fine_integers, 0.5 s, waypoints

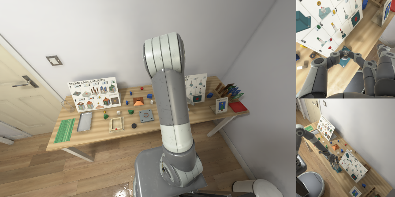R 507 -248 984, 32 -50 -81, -83 -56 2, 7, tips 0 -17 176, 30 100 175, 0 14 178, -30 95 176. Camera 15 140 1697, 62 -14 -77, -22 -98 0
50721,-24780,98437,24099,-12799,7734,694,0,-1661,17560,3035,9951,17486,0,1363,17785,-3034,9513,17590

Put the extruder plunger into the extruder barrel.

50742,-24803,97303,24090,-12795,7757,0,0,-915,17279,3034,9932,17496,0,242,17348,-3034,9496,17596
